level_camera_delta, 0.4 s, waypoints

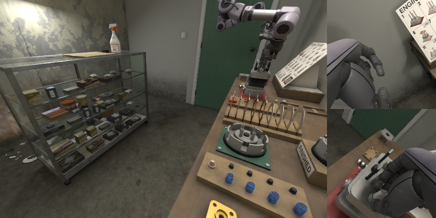R 584 136 827, 1 100 -1, 39 1 92, 19, tips 15 30 124, 22 64 126, 5 64 125, -11 40 66, -27 38 59. L 925 -54 1409, 0 100 0, -86 0 51, 10, tips 16 -29 108, 22 -64 110, 5 -44 74, -11 -40 66, -27 -38 59. Base. Camera 1143, 0 46 89, 100 -1 0

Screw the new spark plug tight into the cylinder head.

R502498500501406501501t500499499i500501499m500501500r500500500l500500500 L500500500500500500501t500501500i500501499m500500500r500500499l500500500
